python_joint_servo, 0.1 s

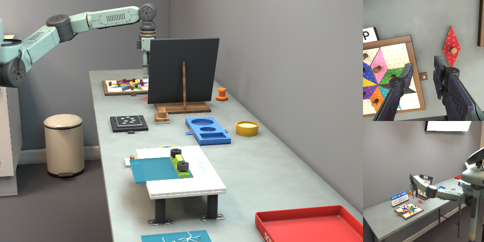R joints -59 107 85 75 75 99 -6, 779 202 102, 0 0 -100, -21 -98 0, 34. Torso joints 604. Base. Camera 391 -1992 589, 22 93 -30, 97 -23 1
arm.servo_j([-1.037, 1.870, 1.480, 1.314, 1.306, 1.729, -0.101])
arm.gripper.move(0.034)
torso.move(0.604)
base.move(0.000, 0.000, 0.000)

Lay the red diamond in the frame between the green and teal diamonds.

arm.servo_j([-0.999, 1.852, 1.466, 1.388, 1.309, 1.714, -0.282])
torso.move(0.605)
